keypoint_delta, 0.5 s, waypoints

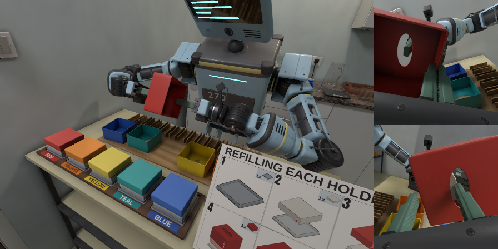R -77 230 609, 89 0 -46, -40 -50 -77, 57. L -10 243 596, -89 -1 46, 40 49 77, 1. Base. Camera 1339, 3 49 87, 100 -5 0

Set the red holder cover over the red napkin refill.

R502500499493492488505507512 L500500500498498497502502504 B500500500
